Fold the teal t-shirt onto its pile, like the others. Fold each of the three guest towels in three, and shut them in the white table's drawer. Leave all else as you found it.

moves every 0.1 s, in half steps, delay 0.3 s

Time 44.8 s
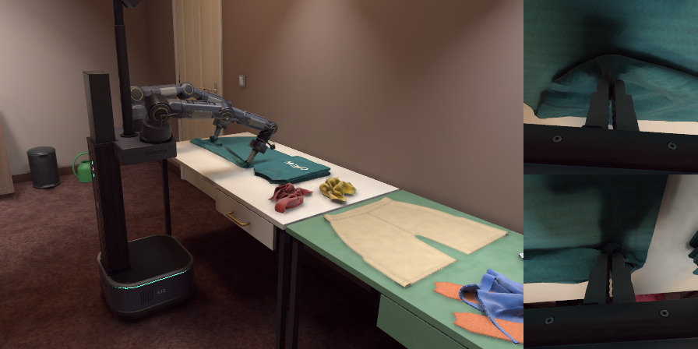C520 R486674785449579465556500417003e455600764 L428670894466591477557500418004e386588866

R500492498502500498540 L500492500500500500540
R502478500506500490532 L498478498504500496500
R502460502512500484500 L498460496506500490500
R502442504516500480500 L496440498508502486500
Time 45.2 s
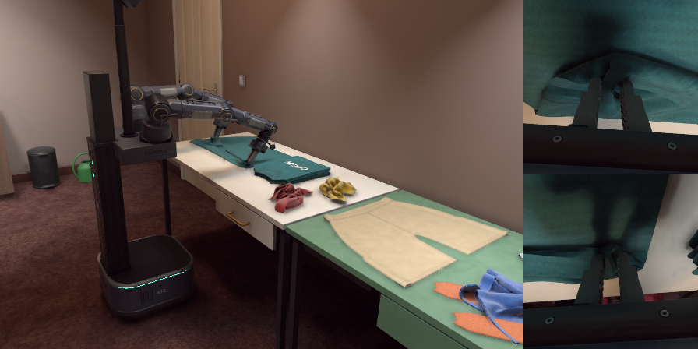C520 R486674785449579465557500418028e455599764 L428669895466591477556500417034e387590865

R502426504518500478500 L496428496510502486500
R500422504516500478500e495392454 L496424496510500486500
R496420506516500478500e487400454 L496424496510500486500
R490426506516500478500e477406462 L496430494510500486500
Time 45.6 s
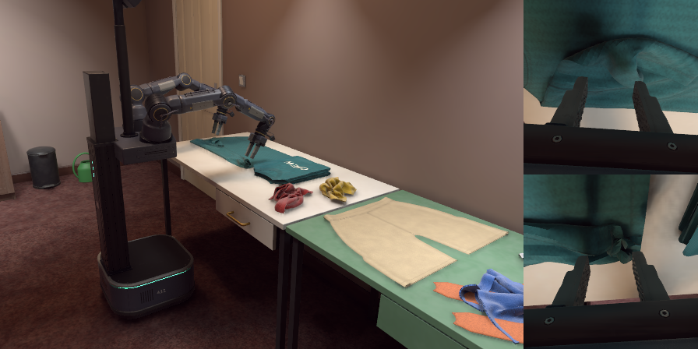C520 R487665786460587472557500418046e458580758 L428660895473595482556500417046e383575868

R486424510516500478500 L498432492510500486500
R482428510516500480500 L496436492510500486500e460440495
R480432510514500482500 L494440492508500486500e462448495
R476436510514500482500 L494444490508498488500
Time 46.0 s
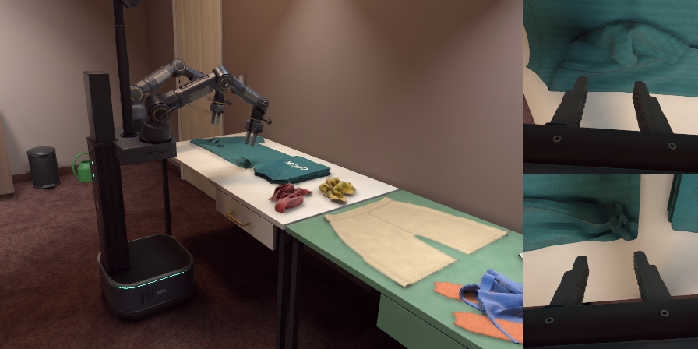C520 R486648788476596483557500418046e454556748 L428644894484598489556500417046e375555867

R474438510514500482500 L496448490508500488500
R474444506512500484500 L496454488508500490500
R474448508510500486500 L496460490506500490500
R482464506508500490500 L496474492504500494500
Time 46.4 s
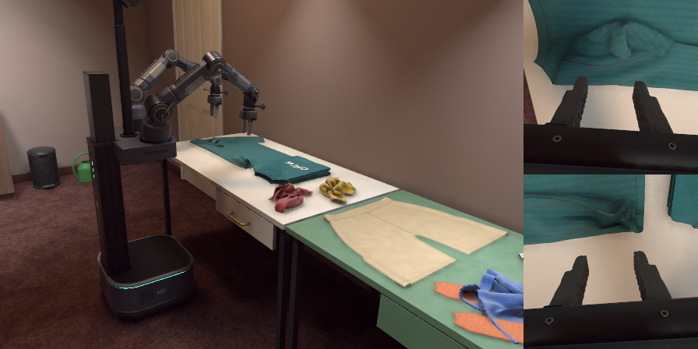C520 R481632790492600495557500418046e443535739 L427630892495600496556500417046e365539864

R490484502 L498488496
hold
R500500498 L498500500500500500500
hold
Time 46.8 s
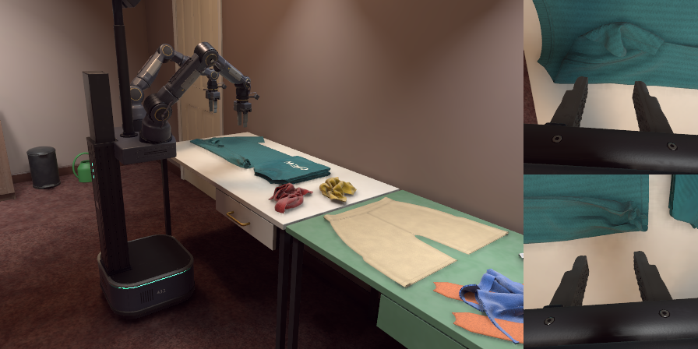C520 R477624792500600501557500418046e437528735 L426624890500600500556500417046e361534861

hold
L498498498
hold
R500500500 L500498498
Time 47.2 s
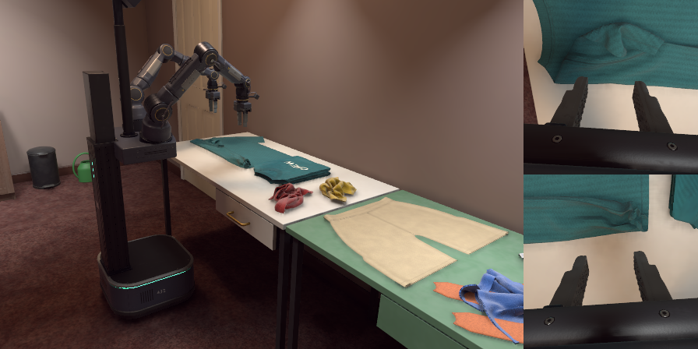C520 R477624792500600500557500418046e437528735 L426624890500600500556500417046e360534861

hold
R500498500
hold
hold
B501500500
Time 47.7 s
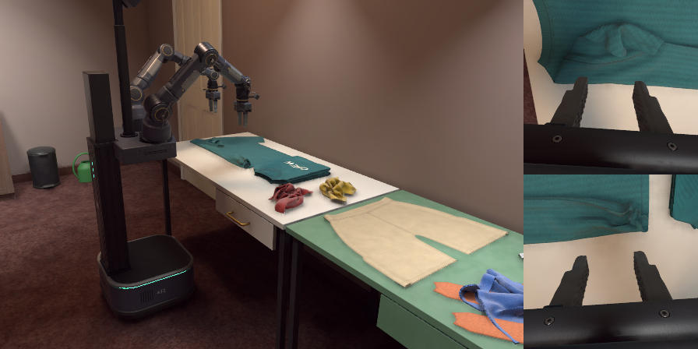C520 R478624792500600500557500418046e438528735 L427624890500600500556500417046e361534861

B508499500
B520499500
L504502502 B532498500
B543497501
B551496501
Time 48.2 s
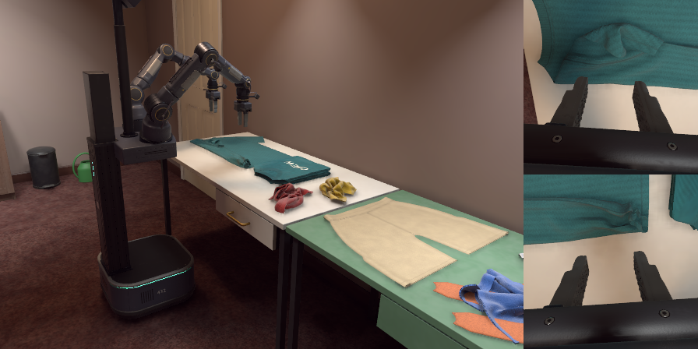C520 R478624792500600501557500418046e439528736 L427624891500600500556500417046e362534862

B556496501
B557496500
L498498498 B553496500
B547496501
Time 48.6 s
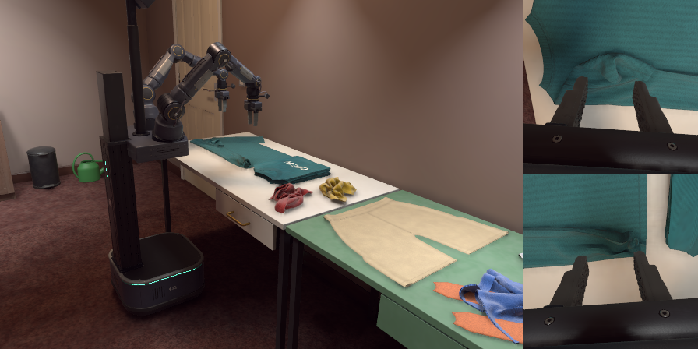C520 R494624802500600500557500418046e454528745 L443624900500600500556500417046e377535871

B539497501
B530498500
B516499500
hold
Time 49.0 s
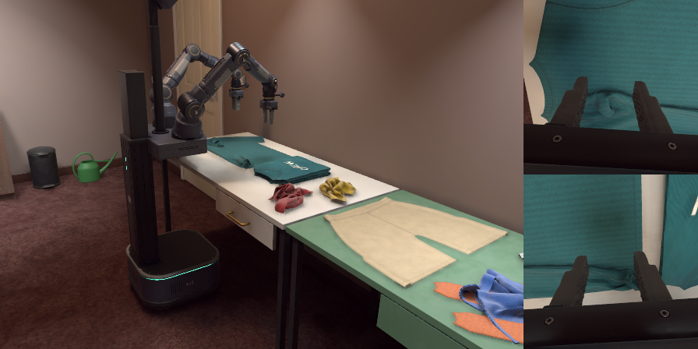C520 R515624814500600500557500418046e474528757 L463624912499600500556500417046e397534882

hold
hold
hold
hold
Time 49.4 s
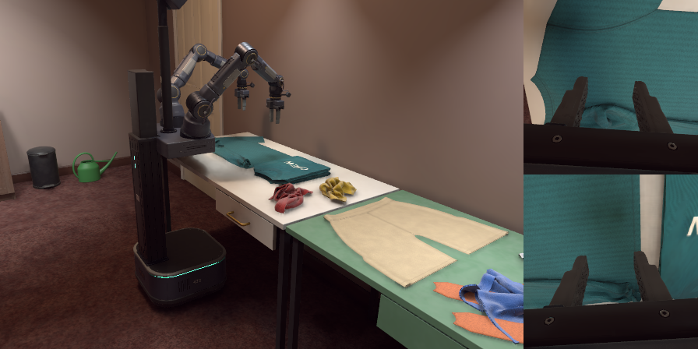C520 R522624818500600500557500418046e481528760 L470624916500600500556500417046e404534886

hold
hold
R502498498500492500500 L502498502502500498500
R508500500500484500500 L506500506502500496500
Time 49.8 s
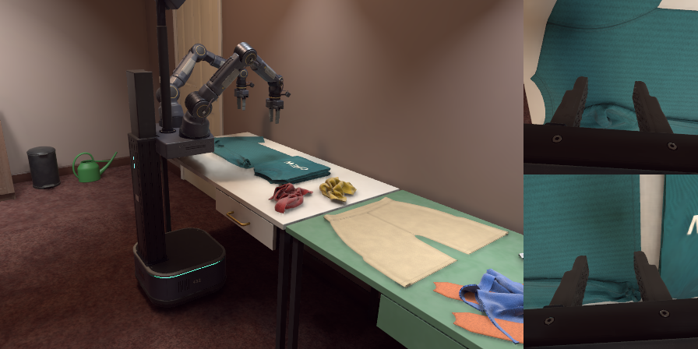C520 R522624818500600500557500418046e482528761 L470624916500600500556500417046e404534887

R510502500500480500500 L508502508502500496500
R512502502500476500500 L508502510504500496500
R512502502500476500500 L508502510504500496500
R512504500500474500497 L510504510504500496500
